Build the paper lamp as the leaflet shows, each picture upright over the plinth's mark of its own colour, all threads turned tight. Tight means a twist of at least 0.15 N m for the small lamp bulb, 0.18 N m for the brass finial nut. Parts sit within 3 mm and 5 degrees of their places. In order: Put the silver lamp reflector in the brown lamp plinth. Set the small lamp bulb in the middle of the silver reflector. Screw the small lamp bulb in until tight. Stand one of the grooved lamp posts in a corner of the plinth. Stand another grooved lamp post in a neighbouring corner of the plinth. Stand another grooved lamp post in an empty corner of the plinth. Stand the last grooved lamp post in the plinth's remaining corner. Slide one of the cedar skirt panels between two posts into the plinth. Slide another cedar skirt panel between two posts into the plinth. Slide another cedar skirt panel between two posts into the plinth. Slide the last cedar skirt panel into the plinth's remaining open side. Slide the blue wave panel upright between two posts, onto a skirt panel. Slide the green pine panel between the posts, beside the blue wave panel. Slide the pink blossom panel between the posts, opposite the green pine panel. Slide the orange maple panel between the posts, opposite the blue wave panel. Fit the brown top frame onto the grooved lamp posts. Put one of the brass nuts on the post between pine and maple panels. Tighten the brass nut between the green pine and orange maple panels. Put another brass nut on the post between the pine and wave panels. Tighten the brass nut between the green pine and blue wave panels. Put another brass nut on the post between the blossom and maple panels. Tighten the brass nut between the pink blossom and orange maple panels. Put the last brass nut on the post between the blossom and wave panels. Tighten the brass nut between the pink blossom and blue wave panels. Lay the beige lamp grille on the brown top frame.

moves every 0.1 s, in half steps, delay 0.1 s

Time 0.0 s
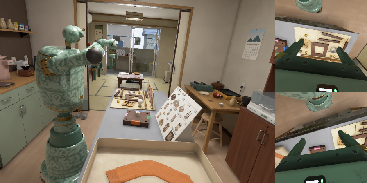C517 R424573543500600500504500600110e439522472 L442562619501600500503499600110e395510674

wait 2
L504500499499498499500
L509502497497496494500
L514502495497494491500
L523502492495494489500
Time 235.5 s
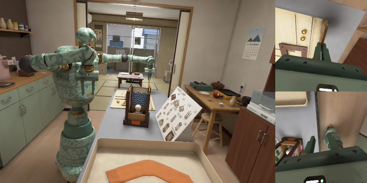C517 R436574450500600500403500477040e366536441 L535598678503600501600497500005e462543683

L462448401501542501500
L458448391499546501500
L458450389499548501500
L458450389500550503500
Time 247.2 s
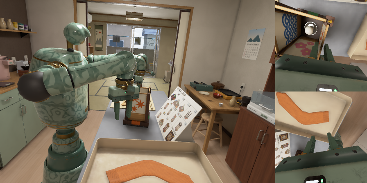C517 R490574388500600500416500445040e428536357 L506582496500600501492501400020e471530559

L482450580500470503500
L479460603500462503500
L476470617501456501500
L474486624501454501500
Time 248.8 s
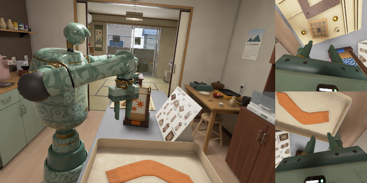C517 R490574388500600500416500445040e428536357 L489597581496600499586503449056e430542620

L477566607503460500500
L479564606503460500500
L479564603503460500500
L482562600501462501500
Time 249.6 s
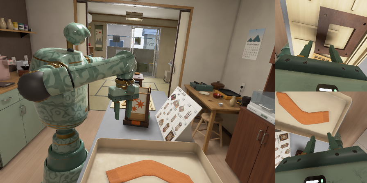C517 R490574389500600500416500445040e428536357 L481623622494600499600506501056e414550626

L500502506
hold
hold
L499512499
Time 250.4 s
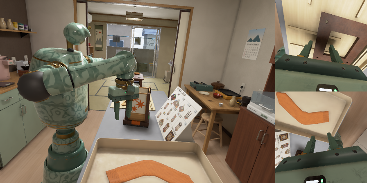C517 R490574388500600500416500445040e428536357 L480632625493600500600507503056e415551626

L497530500
L497512500
hold
L500500500
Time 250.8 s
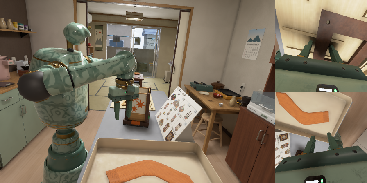C517 R490574388500600500416500445040e428536357 L479637624493600500600507503056e416554625

hold
L500500500500500500460
L499498499500500500460
L499498499500500500461
hold
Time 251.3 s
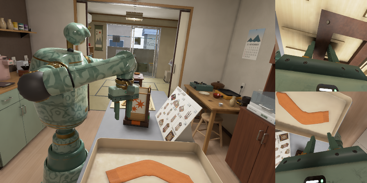C517 R490574388500600500416500445040e428536357 L479638624493600500600507503039e416554625

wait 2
L500486500
L500470494
L502446479501502499500
L503426459
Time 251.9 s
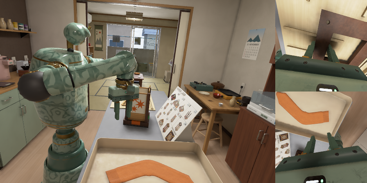C517 R490574389500600500416500445040e428536357 L479635624493600500600507503039e416553625

L505412435499502499500
L506410417499504499500
L508410407e514476498
L508410401499504499500
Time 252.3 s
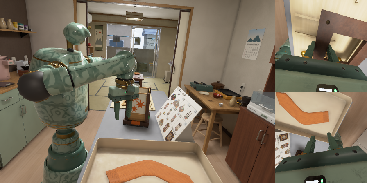C517 R490574388500600500416500445040e428536357 L481618612494600501600506502039e414549626

L508410401499504499500
L508410398499504499500
L510410400499504499500
L508410401500504500500
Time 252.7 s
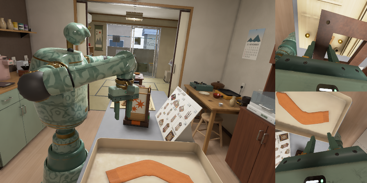C517 R490574388500600500416500445040e428536357 L483600592496600501600504499039e420544624

L508410401500504500500
L508412401499504499500
L508414398499506499500
L510420397
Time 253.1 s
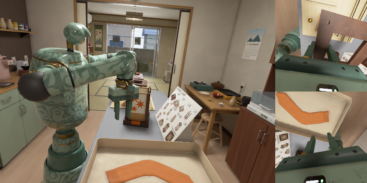C517 R490574388500600500416500445040e428536357 L485582571497600501600503497039e433538618

L511440390499504499500e569464442
L512462384497504497500e568472435
L512484379499506496500
L513498374
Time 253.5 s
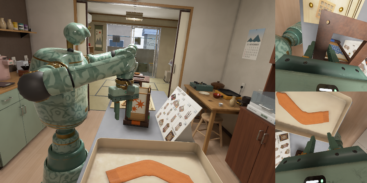C517 R490574388500600500416500445040e428536357 L487569548497600501600503494039e448530606

L513510374497504497500
L512514381497504497500
L508514412497504497500
L506510442
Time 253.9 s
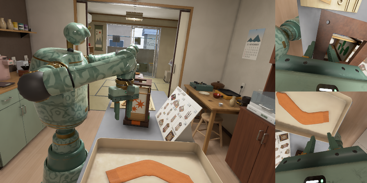C517 R490574388500600500416500445040e428536357 L490570523499600501600501491039e462530587

L504506472
hold
hold
hold
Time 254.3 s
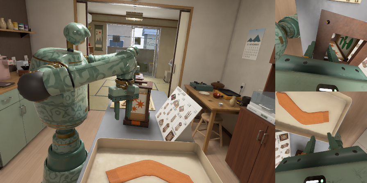C517 R490574388500600500416500445040e428536357 L491572515499600500599501490039e465531581

L499498501500500497500
hold
L499502499
L500506497
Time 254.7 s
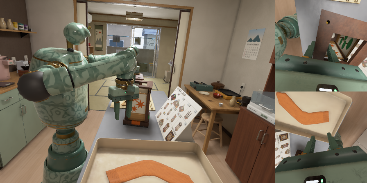C517 R490574388500600500416500445040e428536357 L491572515500600500599500490039e465531581

L500508497
L500508497500500497500
L499510499
L499510499
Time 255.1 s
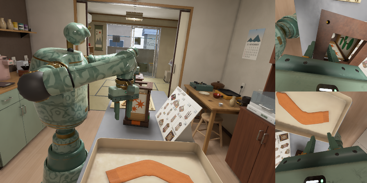C517 R490574388500600500416500445040e428536357 L491574514501600500599499490039e466532581

L500510500
L500510500
L499510501
L499510501
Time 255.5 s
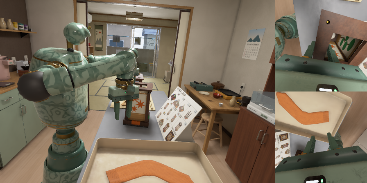C517 R490574388500600500416500445040e428536357 L491576514501600500599499490039e466534581

L500508500
L499510499
L499510499
L499510501
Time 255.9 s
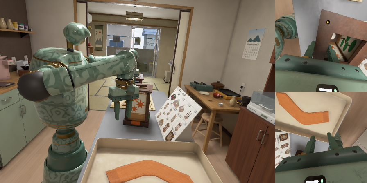C517 R490574388500600500416500445040e428536357 L491579514501600500599499490039e466535581

L499508501
L499506501
L500498500
hold
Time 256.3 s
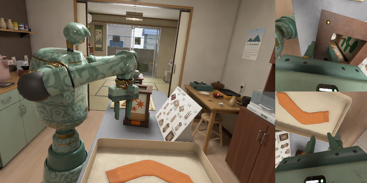C517 R490574388500600500416500445040e428536357 L491580514501600500599499490039e466536582

L500498500
hold
hold
hold
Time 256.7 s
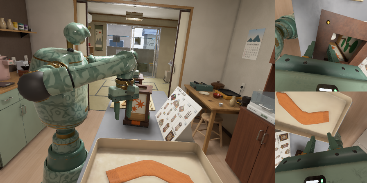C517 R490574388500600500416500445040e428536357 L491580514501600500599499490039e466536582

L500500500500500500515
hold
hold
hold
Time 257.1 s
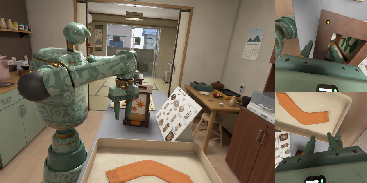C517 R490574388500600500416500445040e428536357 L491580514501600500599499490054e466536582

hold
L499496501
L499492501
L497478503
L496462504500500500487
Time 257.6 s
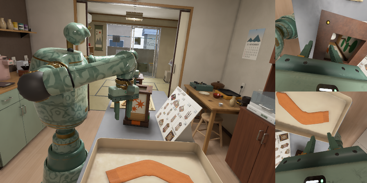C517 R490574388500600500416500445040e428536357 L491579514501600500599499490054e466536582

L489454524
L479456548500502500500
L467470578500504500500
L459488599501504501500
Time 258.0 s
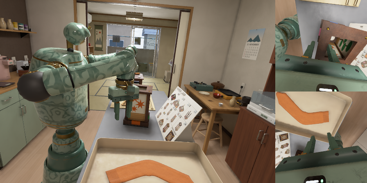C517 R490574388500600500416500445040e428536357 L488570521501600500599499489041e463531586

L455510609501504501500
L456532605501506501500
L461558595501506501500
L464576587501504501500
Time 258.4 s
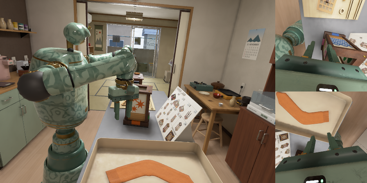C517 R490574388500600500416500445040e428536357 L480574543501600500599499485041e450533605

L465588583501504501500
L467592581
L467590578500504500500
L467590578500504500500
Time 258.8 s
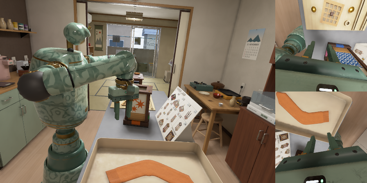C517 R490574388500600500416500445040e428536357 L473592560501600500598499483041e434542618

L467592578
L468592577501502501500
L470586576500504500500
L471582571
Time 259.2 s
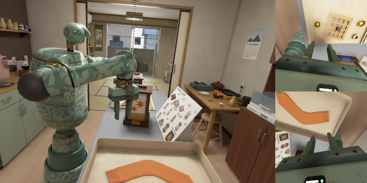C517 R490574388500600500416500445040e428536357 L466612576500600500598500480041e416548626

L477562555501502499500
L483542538
L491522520
hold
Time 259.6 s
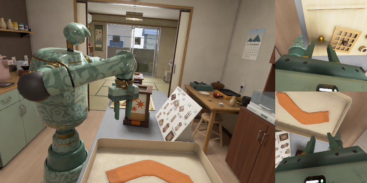C517 R490574388500600500416500445040e428536357 L461624587500600500598500478041e405549628

L499500501
hold
L500500500500502500500
L500512500500508500500
L501526499500516500500
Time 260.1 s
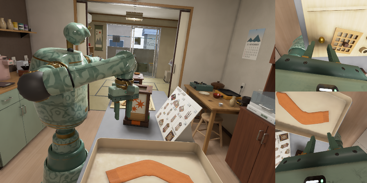C517 R490574388500600500416500445040e428536357 L461625587500600500597500477041e405549628

L503542500500520500500
L503554500500520500500
L501548501500514500500
L500532500
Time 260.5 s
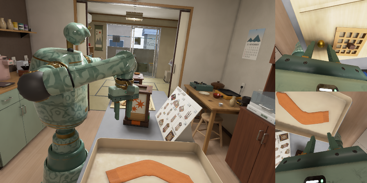C517 R490574388500600500416500445040e428536357 L462634587499600500593501464041e407552627

L500516500
hold
hold
hold
L499498499500500500476
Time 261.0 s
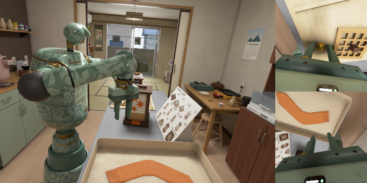C517 R490574388500600500416500445040e428536357 L462637587500600500593501463041e409553627

hold
hold
L499500501
hold
hold
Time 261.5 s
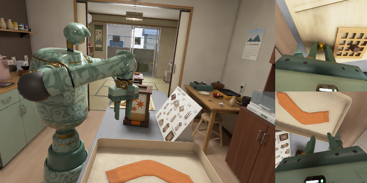C517 R490574388500600500416500445040e428536357 L462637587499600500593501463024e409553627

L500498500500500500490
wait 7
L499490499
L502476496500498500500
L510452485500494500500
L519430471500490500500
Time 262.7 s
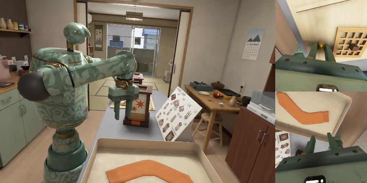C517 R490574388500600500416500445040e428536357 L462635587500600500593501463024e408553627

L530416453501484501500e538486494
L537408440501478501500
L543408435501474501500
L544406430499474501500
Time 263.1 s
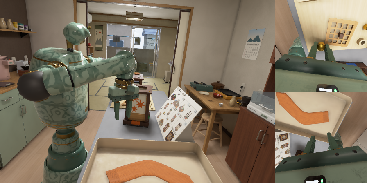C517 R490574388500600500416500445040e428536357 L468619578500600501597500474024e415550626

L544408430499474501500
L544408430500474500500
L546408429500474500500
L547408431500474500500
